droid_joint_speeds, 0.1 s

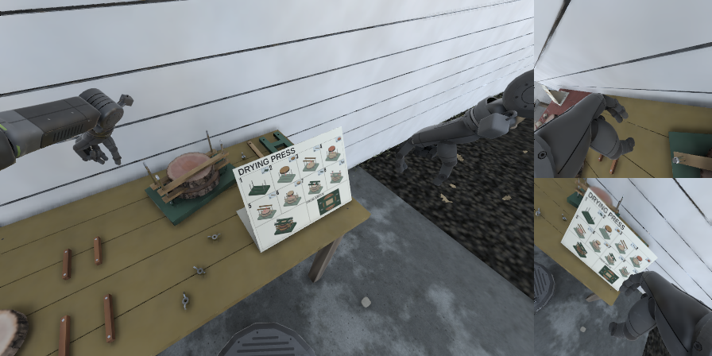R joints 90 79 -76 108 97 -78 -6, 400 -369 336, -17 -11 -98, 80 56 -21, 60, tips 15 9 124, 24 84 125, 6 84 125, -10 41 66, -22 39 60. L joints 98 42 -116 59 68 -79 97, 590 480 232, -3 1 -100, -25 -97 0, 37, tips 15 -21 124, 23 -73 125, 7 -72 125, -10 -40 66, -21 -39 60. Torso joints 393. Base. Camera 70 -4 685, 68 -2 -73, -4 -100 0

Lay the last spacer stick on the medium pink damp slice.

[0.00, 0.01, 0.00, 0.01, 0.00, 0.00, 0.01, 0.38, 0.000, 0.000, 0.000, 0.000, 0.000, 0.000, 0.000, 0.000, 0.000, 0.000, 0.000, 0.000, 0.000, 0.000, 0.000, 0.01, 0.01, 0.00, 0.02, 0.00, 0.00, 0.01, 0.62, 0.000, 0.000, 0.000, 0.000, 0.000, 0.000, 0.000, 0.000, 0.000, 0.000, 0.000, 0.000, 0.000, 0.000, 0.000, 0.000, 0.173, -0.112, 0.64]
